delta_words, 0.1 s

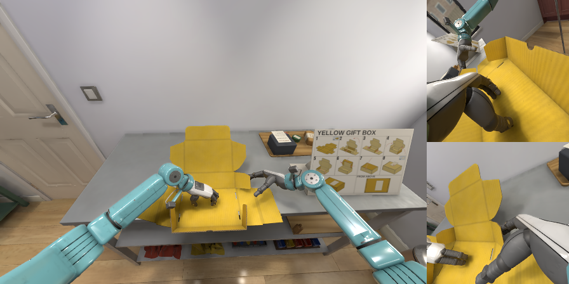R 162 526 351, -89 38 -24, -9 38 92, 96, tips 15 -12 123, 21 106 124, 4 106 125. L -39 586 303, 0 100 1, -99 0 -11, 56, tips 16 -11 124, 21 -82 125, 4 -82 125. Base. Camera 603, 0 63 77, 100 0 0

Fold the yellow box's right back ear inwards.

R left 36 up 12 near 10 tipnear 1 ccw 1 tipright 2t500500500i501499500 L left 4 down 14 near 2 tipleft 1 close 1t499498500i500500501m500500500 B500500500
